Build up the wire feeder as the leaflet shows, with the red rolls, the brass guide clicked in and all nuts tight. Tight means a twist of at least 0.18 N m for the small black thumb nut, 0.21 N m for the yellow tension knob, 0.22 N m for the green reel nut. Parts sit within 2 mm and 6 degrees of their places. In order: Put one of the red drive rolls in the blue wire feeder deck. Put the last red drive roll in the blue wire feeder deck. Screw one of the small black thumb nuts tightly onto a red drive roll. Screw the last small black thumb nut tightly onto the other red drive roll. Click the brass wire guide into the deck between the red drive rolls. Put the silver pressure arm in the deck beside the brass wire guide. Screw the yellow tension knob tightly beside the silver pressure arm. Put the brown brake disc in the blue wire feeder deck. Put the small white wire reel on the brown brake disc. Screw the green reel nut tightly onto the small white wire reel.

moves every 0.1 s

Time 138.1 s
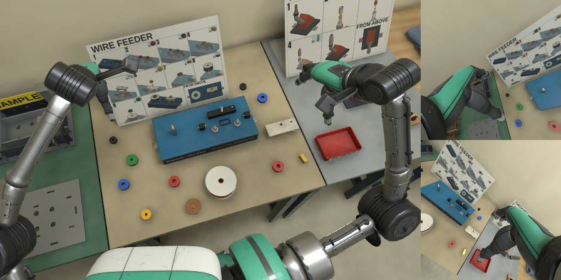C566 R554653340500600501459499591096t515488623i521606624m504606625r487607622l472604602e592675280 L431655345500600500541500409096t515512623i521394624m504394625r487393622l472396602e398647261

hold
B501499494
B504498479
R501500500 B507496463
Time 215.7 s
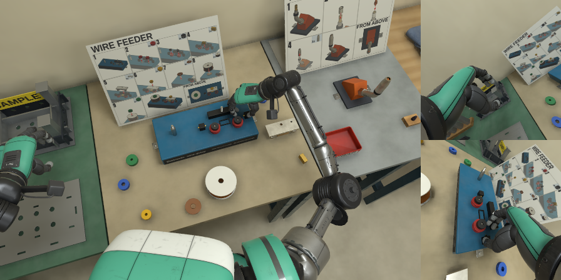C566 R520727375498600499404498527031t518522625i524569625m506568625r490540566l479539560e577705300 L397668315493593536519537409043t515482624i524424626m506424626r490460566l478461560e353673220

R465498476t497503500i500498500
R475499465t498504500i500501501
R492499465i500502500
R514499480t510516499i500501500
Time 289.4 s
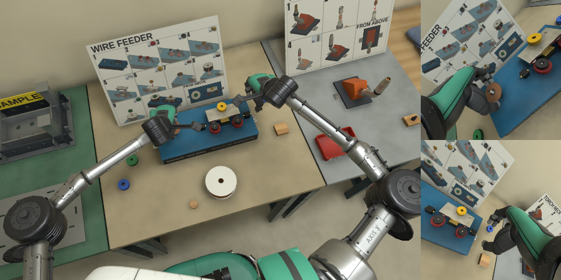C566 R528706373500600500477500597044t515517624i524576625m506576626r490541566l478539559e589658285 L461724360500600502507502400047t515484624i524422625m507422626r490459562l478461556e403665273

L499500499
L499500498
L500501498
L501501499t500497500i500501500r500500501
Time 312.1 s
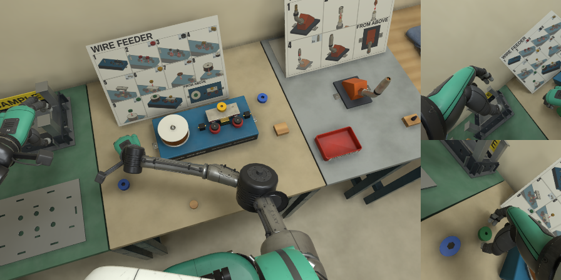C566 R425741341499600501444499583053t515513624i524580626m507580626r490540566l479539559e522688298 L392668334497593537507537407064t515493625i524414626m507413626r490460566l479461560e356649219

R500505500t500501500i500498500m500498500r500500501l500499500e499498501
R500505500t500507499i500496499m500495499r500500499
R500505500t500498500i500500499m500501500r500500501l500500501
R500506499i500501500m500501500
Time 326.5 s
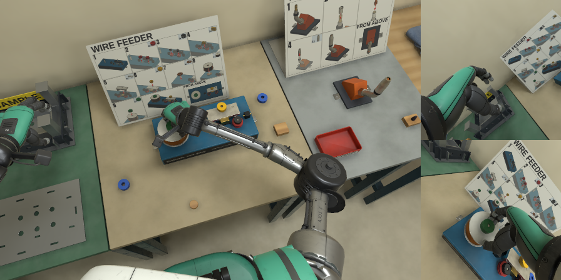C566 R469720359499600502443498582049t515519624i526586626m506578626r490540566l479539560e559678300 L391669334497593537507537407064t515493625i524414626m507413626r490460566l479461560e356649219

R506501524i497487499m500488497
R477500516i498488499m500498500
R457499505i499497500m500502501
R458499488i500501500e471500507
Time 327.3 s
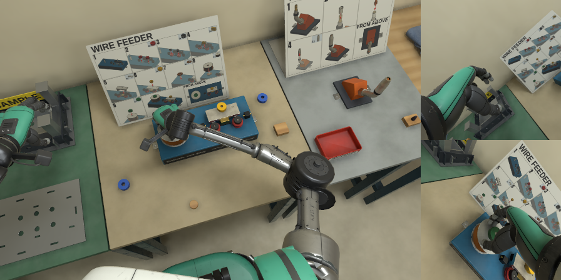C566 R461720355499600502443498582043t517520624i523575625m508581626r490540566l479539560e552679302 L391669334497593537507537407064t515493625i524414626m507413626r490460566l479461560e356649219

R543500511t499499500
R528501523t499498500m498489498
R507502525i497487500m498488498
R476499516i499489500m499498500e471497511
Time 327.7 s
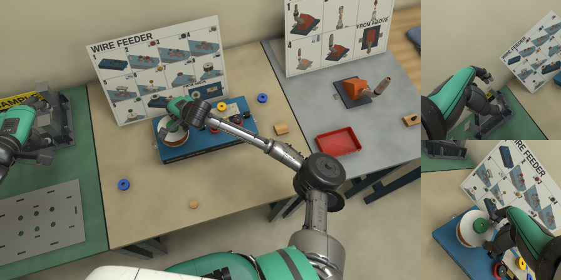C566 R469720364499600501444499583041t515519624i523575625m506574625r490540566l479539560e557678301 L392668334497593537506537407064t515493625i524414626m507413626r490460566l479461560e356649219

R458498504i500498500
R459499488i500501500m501502501
R471499476t507508500
R497499475t510517500
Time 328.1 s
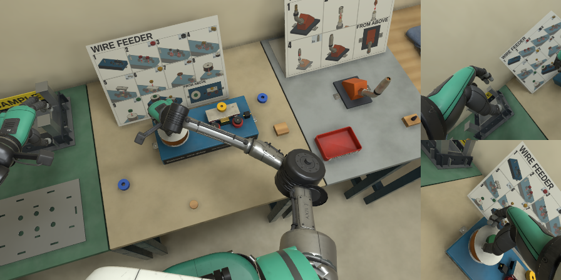C566 R455720360499600501443499582047t513513624i523575625m506575626r490540566l479539560e547678304 L392668334497593537506537407064t515493625i524414626m507413626r490460566l479461560e356649219

R526501481t503508500
R543500497t500501500
R543500511
R528502523t499498500i500499500m498489498e513493498
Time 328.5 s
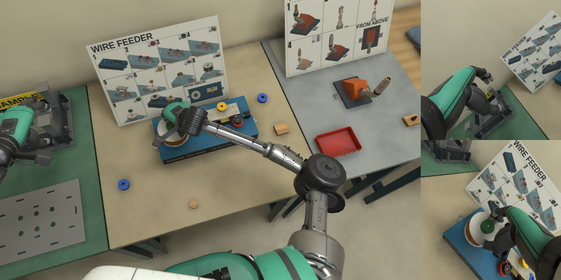C566 R468720359499600502443498582049t515519624i526587626m507580626r490540566l479539560e558678300 L391669334497593537507537407064t515493625i524414626m507413626r490460566l479461560e356649219

R506502525i497487499m498488497
R477499516i499489499m499497499
R458499504i500498500m500501500
R459499488i500501500
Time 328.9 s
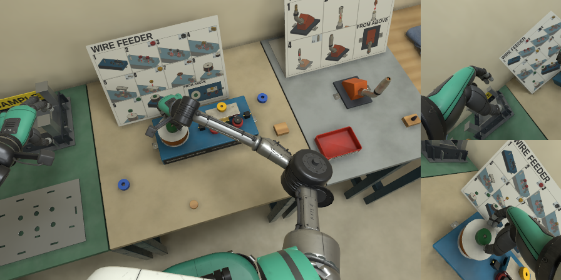C566 R461720364500600501444499583051t504508623i524573625m506574625r490540566l479539560e550677303 L393668334497593537506537407064t515493625i524414626m507413626r490460566l479461560e356649219

R471499476t508507500
R496498473t515516501
R525500481
R542500497t501502500e539496491
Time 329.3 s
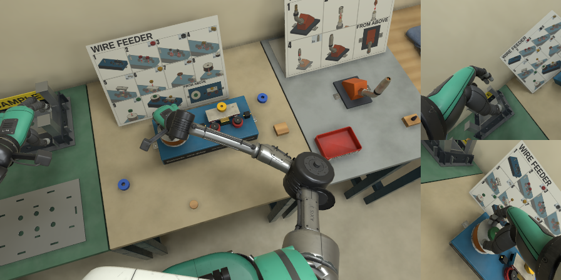C566 R461720355499600502443498582043t517520624i523575625m507581626r490540566l479539560e552679302 L391669334497593537507537407064t515493625i524414626m507413626r490460566l479461560e356649219

R543500512t498499500e532492492
R529501524m498489498
R510502528m498486498
R478500516i498490500m499496500
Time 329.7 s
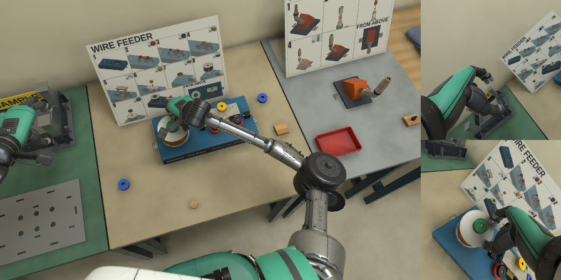C566 R468720364499600501444498583041t515519624i523576625m506574625r490540566l479539560e557677301 L392668334497593537506537407064t515493625i524414626m507413626r490460566l479461560e356649219

R458499504t500499500i500497500m500500501
R458499488i500500501
R470498476t508506501i500501500
R495498473t517514502i500501500m500501500
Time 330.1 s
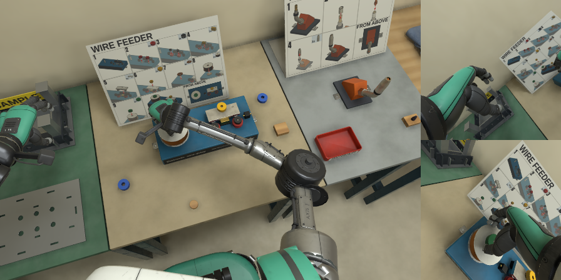C566 R455720358499600501443498582046t513514624i523575626m506575626r490540566l479539560e547678303 L392668334497593537506537407064t515493625i524414626m507413626r490460566l479461560e356649219

R523500484t509512500e529499494
R527500501t501503500
R517500513t499499500
R507500513t498498500m500496499
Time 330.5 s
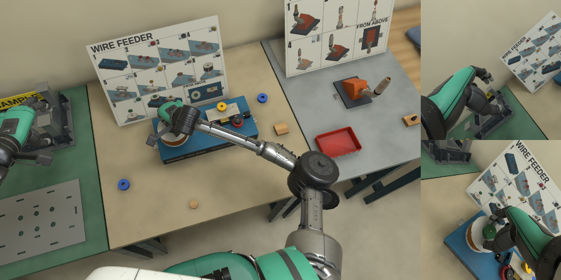C566 R463720358499600502443498582042t516520624i523575625m506578626r490540566l479539560e554678302 L392668334497593537507537407064t515493625i524414626m507413626r490460566l479461560e356649219

R500499506
Rt499499500
R499499499
hold
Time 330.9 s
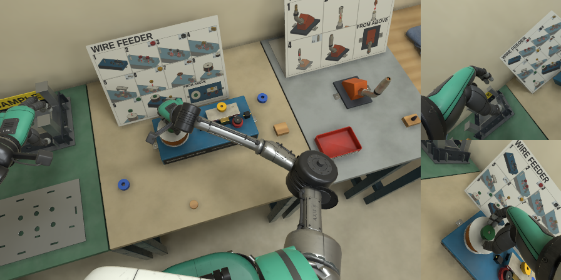C566 R463720360499600501444498583042t515518624i524575625m507575625r490540566l479539560e553677302 L392668334497593537507537407064t515493625i524414626m507413626r490460566l479461560e356649219

hold
Rt500503500i500497500m500497500
R500501500t500505500i500495500m500495500
Rt500505500i500495500m500495500
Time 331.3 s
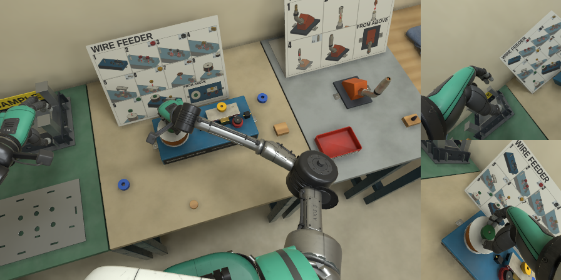C566 R463720360499600501444498583036t515521625i524572625m507572625r490540566l479539560e553678302 L392668334497593537507537407064t515493625i524414626m507413626r490460566l479461560e356649219

Rt499500500i500495500m500495500
R500500500t500506499i500497499m500497499
R500500500500501500500t502520495i499491498m499491497r500500497l500500498
R500500500500507500500t503533490i498486496m499486495l501500497
R500499500500513500500t504536487i498484495m499484494r500500497
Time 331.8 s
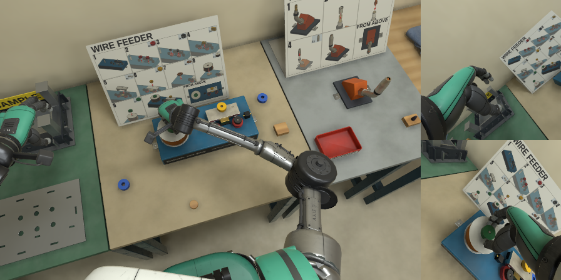C566 R463720360499600501447498585033t514522624i524570625m506570625r490541564l479539558e553678302 L392668334497593537506537407064t515493625i524414626m507413626r490460566l479461560e356649219

R500499500501516500500t505536487i498483495m499483494r500500497l501501497
R500499501501517500500t507535487i498482495r500500497
R501499501500518500500t509535487i498483495m499482493r500500497l500500498
R501499501500517500500t511536487r500500497l500500498
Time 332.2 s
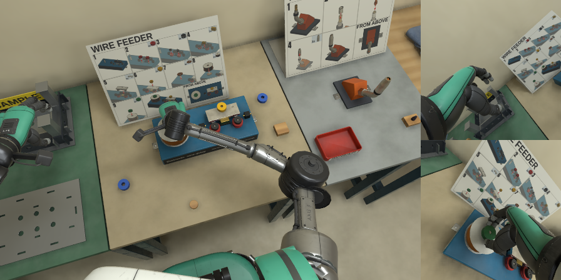C566 R462720360499600502471498596031t511523624i525568625m506571625r490540560l479540555e549679303 L392668334497593537507537407064t515493625i524414626m507413626r490460566l479461560e356649219

R501499501500513500500
R502499501500509499500r500501497l500501498
R502499501500507499500
R502499501500506500500
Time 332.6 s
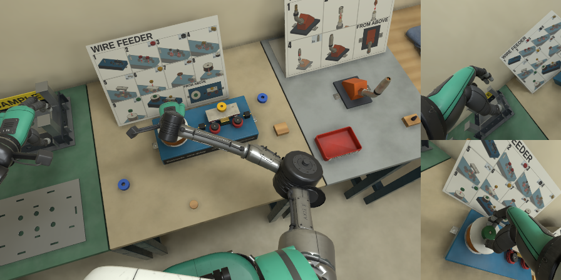C566 R462720360500600502483498598031t511523624i525567625m506571625r491541557l479541552e546680303 L392668334497593537507537407064t515493625i524414626m507413626r490460566l479461560e356649219

R502499501500506500500t511536486r499501498l500501499
R502499501500507500500
R502499501501507500500t512536486m499481492r499501499l500501499
R502499501501507500500
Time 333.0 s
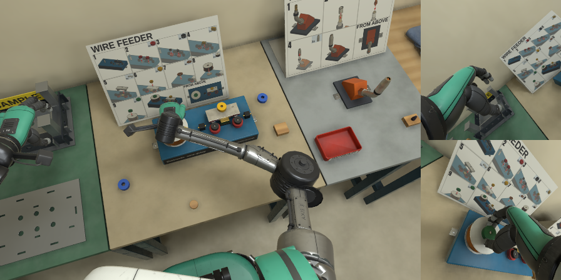C566 R462720360500600502491498600030t512524624i525567625m506571625r490542556l478542551e544680303 L392668334497593537507537407064t515493625i524414626m507413626r490460566l479461560e356649219

R501500500500499500500
hold
R501499500
Rt510535486i496485495r500501499
hold
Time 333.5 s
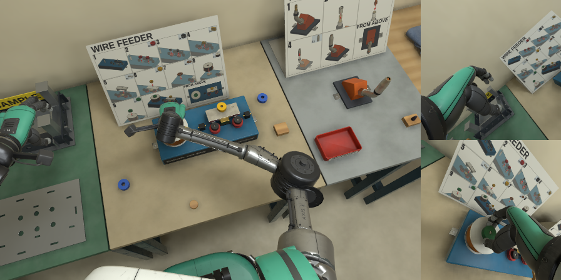C566 R462720360500600502488498599030t514524624i525567625m506571625r490542556l478542551e544680303 L392668334497593537506537407064t515493625i524414626m507413626r490460566l479461560e356649219

Rt508526492i498489497m500486495r500501500
Rt502508499i500497499m500496499r500499500
R501498500t499499500i501500500m500501500
Rt499499500i501501500m500501500
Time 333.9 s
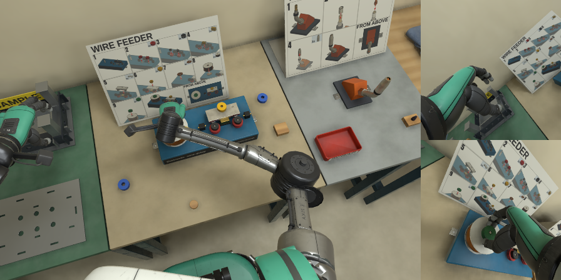C566 R462720360500600502488498599034t514522625i525569625m506572626r490542556l478542551e544680303 L392668334497593537507537407064t515493625i524414626m507413626r490460566l479461560e356649219

R501497499t500499500i500502500m500502500
R502490498t500499500i500502500m500502500
R505480495t500494500i500506500m500506500r500499502l500499501
R514470488t501490500i499512500m500511500r500499506l500498504
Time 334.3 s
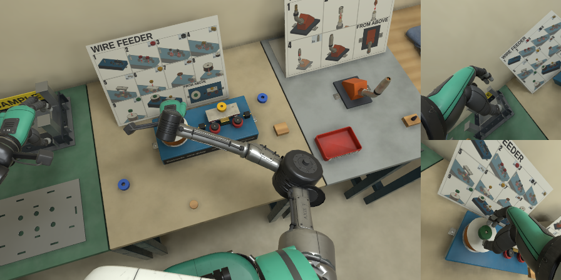C566 R464714358500600502489498599042t514518625i525573625m506577626r490541557l478541552e546679303 L392668334497593537506537407064t515493625i524414626m507413626r490460566l479461560e356649219

R524463480t501486500i499516500m500515500r500499505l500499503
R532463474499500500500t501484500i499517500m500516500l501499505
R535466471t500487500i500513500r500500502l501499504e535487494
R534471471r500500502l501499504e534487492
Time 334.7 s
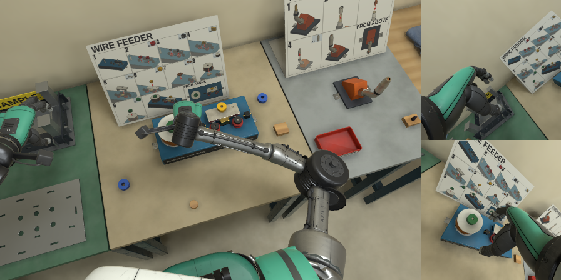C566 R477699348499600502489498599078t515501625i524593625m506594626r490540562l479539557e558675302 L392668334497593537506537407064t515493625i524414626m507413626r490460566l479461560e356649219

R530476474r500500502e529489491
R523484480r500500502l500500502
R515490487r500500502
Rr500500502
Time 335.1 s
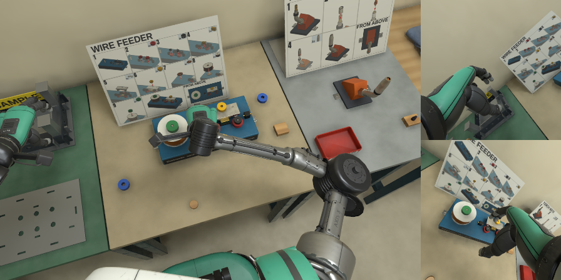C566 R485693340499600502489498599081t514499625i524594625m506595626r490540565l478539560e568672298 L392668334497593537506537407064t515493625i524414626m507413626r490460566l479461560e356649219

R501499499
R500500500r500500501
hold
hold
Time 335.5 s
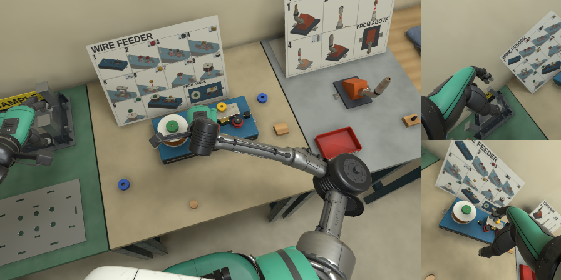C566 R485693340500600501489498599081t514499625i524594625m506595626r490540566l478539560e568671298 L392668334497593537507537407064t515493625i524414626m507413626r490460566l479461560e356649219

hold
hold
hold
hold
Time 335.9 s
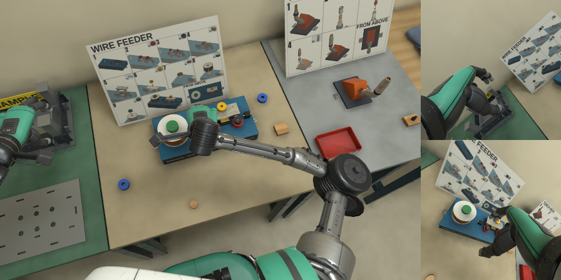C566 R486693340500600501489499599081t514499625i524594625m506595626r490540566l478539560e568671298 L392668334497593537506537407064t515493625i524414626m507413626r490460566l479461560e356649219

hold
hold
hold
hold
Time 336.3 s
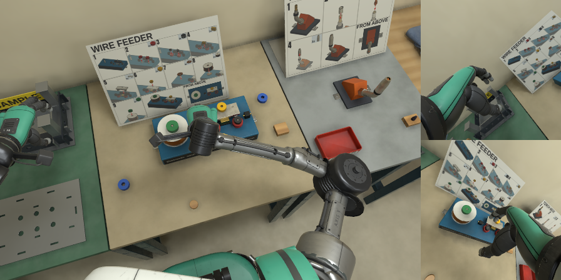C566 R486693340500600501489499599081t514499625i524594625m506595626r490540566l478539560e568671298 L392668334497593537506537407064t515493625i524414626m507413626r490460566l479461560e356649219

done
